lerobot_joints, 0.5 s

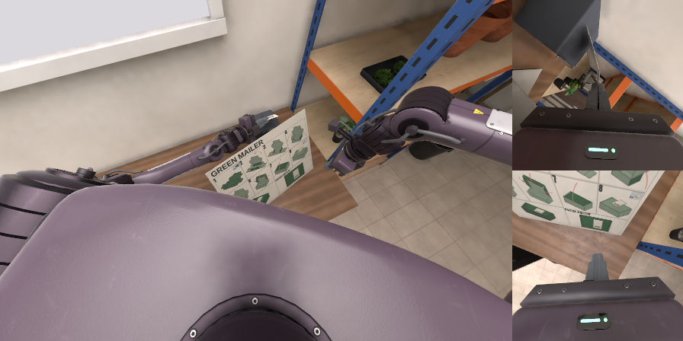R joints 97 52 -108 119 -65 -1 87, 417 -143 1047, 7 20 -98, 94 -35 0, 0. L joints 10 38 -43 91 6 -1 158, 603 121 977, 86 -46 -22, 41 36 84, 0. Torso joints 870. Base. Camera 112 16 1558, 40 12 -91, 28 -96 0
{"right_j1.pos": 97.5, "right_j2.pos": 51.5, "right_j3.pos": -108.2, "right_j4.pos": 119.4, "right_j5.pos": -64.8, "right_j6.pos": -1.2, "right_j7.pos": 86.8, "right_grip.pos": 0, "left_j1.pos": 10.2, "left_j2.pos": 37.7, "left_j3.pos": -42.6, "left_j4.pos": 91.0, "left_j5.pos": 6.2, "left_j6.pos": -1.5, "left_j7.pos": 157.8, "left_grip.pos": 0, "t1.pos": 869.9, "forward.pos": 0.0, "left.pos": 0.0, "turn_left.pos": 0.0}

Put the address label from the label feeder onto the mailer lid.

{"right_j1.pos": 97.4, "right_j2.pos": 51.4, "right_j3.pos": -108.2, "right_j4.pos": 119.2, "right_j5.pos": -64.8, "right_j6.pos": -1.2, "right_j7.pos": 86.6, "right_grip.pos": 0, "left_j1.pos": 4.0, "left_j2.pos": 46.7, "left_j3.pos": -33.8, "left_j4.pos": 101.6, "left_j5.pos": 2.3, "left_j6.pos": -3.2, "left_j7.pos": 161.3, "left_grip.pos": 0, "t1.pos": 870.4, "forward.pos": -0.1, "left.pos": 0.1, "turn_left.pos": 0.0}
